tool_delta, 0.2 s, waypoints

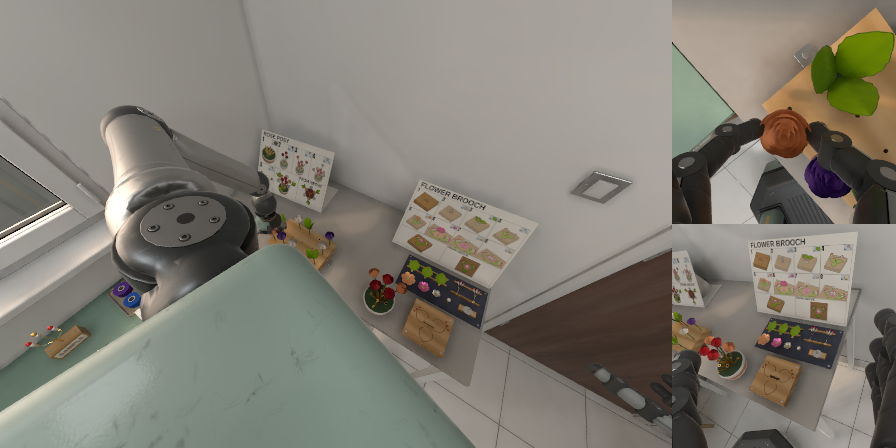R 474 424 22, -4 44 90, 97 24 -7, 126, tips 0 -75 145, 23 74 147, 0 74 147, -23 74 147. L -267 752 546, -16 96 22, 97 11 22, 30, tips 0 25 144, 23 -94 136, 0 -22 146, -23 -94 136. Base. Head 49 52. Camera 866, 0 79 61, 100 0 0

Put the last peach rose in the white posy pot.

R500499499500500500500 L512495452500500500486t500490497i500512507m500514496r500505504 B500500500 E499499
